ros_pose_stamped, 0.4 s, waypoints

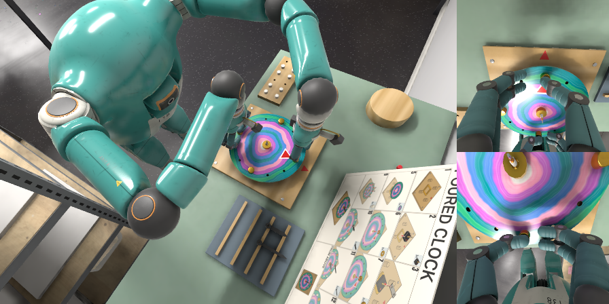R 394 -12 896, 1 4 -100, -8 -100 -4, 12, tips 0 -14 126, 12 15 130, -12 16 130. L 576 11 919, 1 0 -100, -9 -100 0, 22, tips 0 21 147, 12 -18 147, -12 -18 147. Base. Camera 605 -329 1594, -27 33 -90, 88 46 -10
right_pose: {position: {x: 0.3944, y: -0.0121, z: 0.8955}, orientation: {x: -0.999, y: 0.040, z: -0.004, w: 0.021}}
right_gripper: {position: 0.0120}
right_thumb: {thumb_x: 0.0000, thumb_y: -0.0138, thumb_z: 0.1255}
right_index: {index_x: 0.0115, index_y: 0.0150, index_z: 0.1301}
right_middle: {middle_x: -0.0115, middle_y: 0.0155, middle_z: 0.1304}
left_pose: {position: {x: 0.5762, y: 0.0107, z: 0.9190}, orientation: {x: 0.999, y: -0.045, z: 0.004, w: 0.001}}
left_gripper: {position: 0.0218}
left_thumb: {thumb_x: 0.0000, thumb_y: 0.0207, thumb_z: 0.1468}
left_index: {index_x: 0.0115, index_y: -0.0180, index_z: 0.1465}
left_middle: {middle_x: -0.0115, middle_y: -0.0184, middle_z: 0.1466}
base: {forward: 0.0000, left: 0.0000, turn_left: 0.000}

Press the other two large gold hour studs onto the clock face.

right_pose: {position: {x: 0.3938, y: -0.0164, z: 0.8886}, orientation: {x: -0.999, y: 0.040, z: 0.001, w: 0.008}}
right_gripper: {position: 0.0246}
right_thumb: {thumb_x: 0.0000, thumb_y: -0.0263, thumb_z: 0.1382}
right_index: {index_x: 0.0115, index_y: 0.0153, index_z: 0.1303}
right_middle: {middle_x: -0.0115, middle_y: 0.0158, middle_z: 0.1306}
left_pose: {position: {x: 0.5766, y: 0.0099, z: 0.9175}, orientation: {x: 0.999, y: -0.046, z: 0.002, w: -0.005}}
left_gripper: {position: 0.0259}
left_thumb: {thumb_x: 0.0000, thumb_y: 0.0252, thumb_z: 0.1474}
left_index: {index_x: 0.0115, index_y: -0.0175, index_z: 0.1465}
left_middle: {middle_x: -0.0115, middle_y: -0.0182, middle_z: 0.1465}
base: {forward: 0.0000, left: -0.0001, turn_left: 0.000}
